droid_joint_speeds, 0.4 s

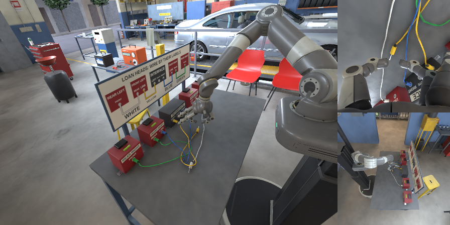R joints 55 61 64 126 -104 60 25, 521 -11 75, 14 -3 -99, 89 43 12, 24, tips 0 -25 158, 30 125 157, 0 23 160, -30 125 157. Torso joints 867. Base. Camera 286 685 679, 44 -69 -58, -87 -49 -8

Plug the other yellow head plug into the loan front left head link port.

[-0.11, 0.08, -0.07, -0.05, -0.01, 0.03, 0.11, 0.84, 0.000, 0.000, 0.000, 0.000, 0.000, 0.000, 0.000, 0.000, 0.000, 0.000, 0.000, 0.000, -0.005, 0.000, 0.000, 0.000]
